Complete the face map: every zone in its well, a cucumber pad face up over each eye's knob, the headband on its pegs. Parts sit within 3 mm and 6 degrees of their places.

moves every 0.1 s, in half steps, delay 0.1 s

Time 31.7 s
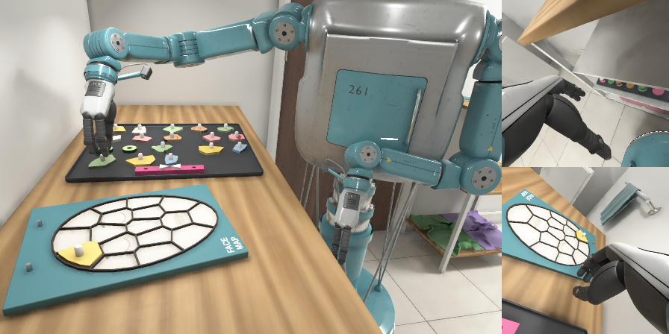C525 R426572412499600500500500400018t515530624i524563625m506563625e456529499 L562629414504599512531487594096t515512623i521394624m504394625e642584430

hold
hold
hold
R504502517500498500500
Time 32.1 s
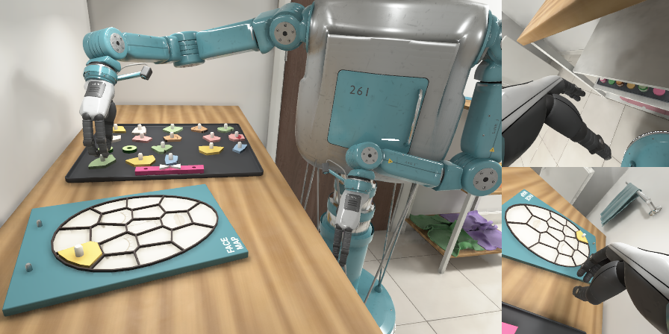C525 R426572411498600500500500400018t515530624i524563625m506563625e456529499 L563629414504599512531487594096t515512623i521394624m504394625e642584430

R504502538500496500500
R507506564500494500500
R508506584500492500500
R510508602501490498500
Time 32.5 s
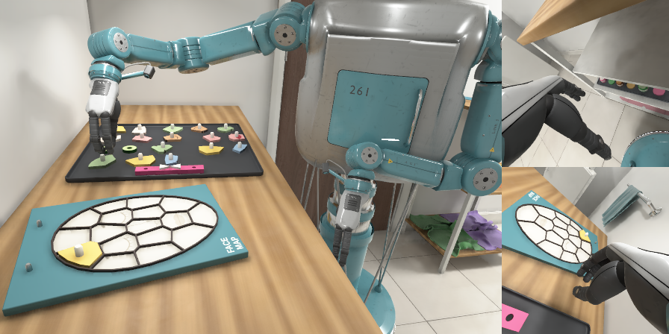C525 R427573418498600500503500400018t515530624i524563625m506563625e460535503 L563629414504599512531487594096t515512623i521394624m504394625e642584430

R512508610501490498500
R514510611501488498500
R514510611501488498500
R511508612503488499500
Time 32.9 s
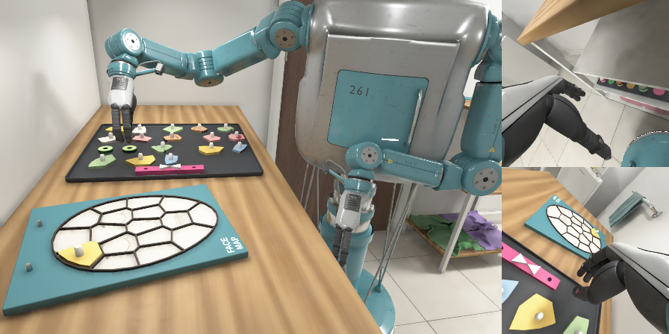C525 R429574438499600500509500400018t515530624i524563625m506563625e471545514 L563629414504599512531487594096t515512623i521394624m504394625e642584430

R511508612503488499500e548508548
R512508610501488498500e546502546
R514508611501488498500
R511510612501488498500
